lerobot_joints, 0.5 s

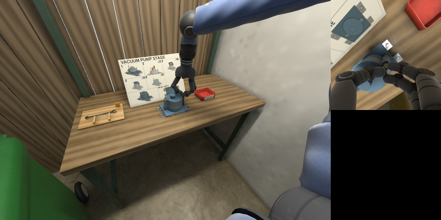R joints 136 38 -131 112 -68 29 -80, 710 -262 99, 0 1 -100, -56 -83 -1, 0, tips 0 -13 158, 15 12 161, -15 4 157. Torso joints 497. Base. Head -13 39. Camera 139 -25 474, 76 -17 -63, -22 -98 0
{"j1.pos": 136.3, "j2.pos": 38.3, "j3.pos": -131.2, "j4.pos": 111.8, "j5.pos": -68.1, "j6.pos": 29.0, "j7.pos": -79.9, "grip.pos": 0, "thumb_x.pos": 0.0, "thumb_y.pos": -12.9, "thumb_z.pos": 158.3, "index_x.pos": 15.2, "index_y.pos": 11.9, "index_z.pos": 160.7, "middle_x.pos": -15.2, "middle_y.pos": 3.9, "middle_z.pos": 157.1, "t1.pos": 497.3, "forward.pos": 0.0, "left.pos": 0.0, "turn_left.pos": 0.0, "pan.pos": -12.8, "tilt.pos": 39.0}

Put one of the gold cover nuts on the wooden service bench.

{"j1.pos": 137.5, "j2.pos": 38.1, "j3.pos": -130.7, "j4.pos": 111.2, "j5.pos": -69.2, "j6.pos": 30.5, "j7.pos": -80.5, "grip.pos": 0, "thumb_x.pos": 0.0, "thumb_y.pos": -7.6, "thumb_z.pos": 155.0, "index_x.pos": 15.2, "index_y.pos": 4.1, "index_z.pos": 156.8, "middle_x.pos": -15.2, "middle_y.pos": 3.8, "middle_z.pos": 157.2, "t1.pos": 497.2, "forward.pos": 0.0, "left.pos": 0.0, "turn_left.pos": 0.0, "pan.pos": -12.7, "tilt.pos": 38.9}
